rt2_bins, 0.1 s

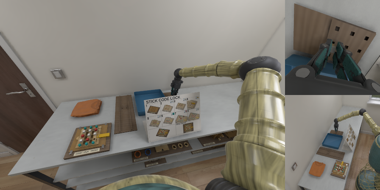R 821 -553 919, 0 0 -100, -100 7 0, 14. Base. Camera 135 -25 1502, 77 -21 -60, -27 -96 0

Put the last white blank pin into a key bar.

0 124 138 141 128 128 128 254 128 128 128
